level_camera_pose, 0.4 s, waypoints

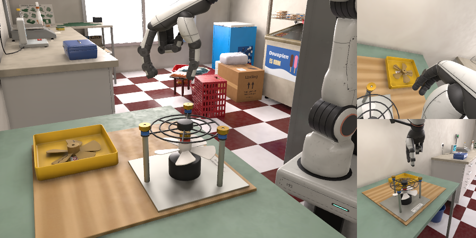R -19 184 782, 0 100 0, -96 0 29, 80, tips 21 16 177, 34 117 178, 8 117 178, -14 57 94, -30 55 84. Base. Camera 1272, 0 37 93, 100 0 0
R495546445500600500404500529080t500500500i500500500m500500500r500500500l500500500 B500500500

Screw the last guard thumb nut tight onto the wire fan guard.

R497545449499600500401499517080i500500499
